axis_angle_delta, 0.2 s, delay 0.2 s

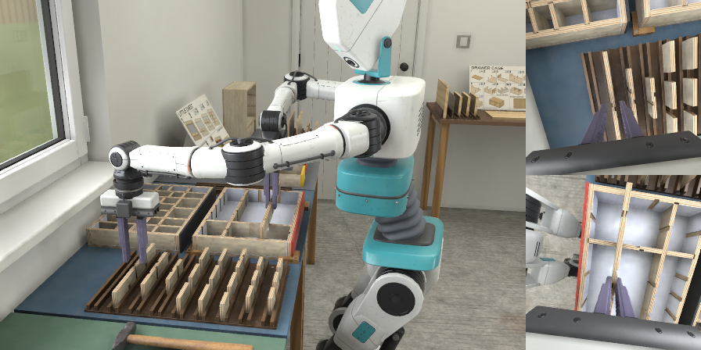R 343 33 76, 0 0 -100, 98 20 0, 9. L 546 462 68, 0 0 -100, -98 -19 0, 30. Base. Camera -151 1438 666, 33 -89 -32, -94 -35 0

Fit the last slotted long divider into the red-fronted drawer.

right position: 0.0 0.0 -1.8; rotation: -0.21 -0.12 0.97 0.1; gripper: 0.0
base: 0.0 0.0 0.0
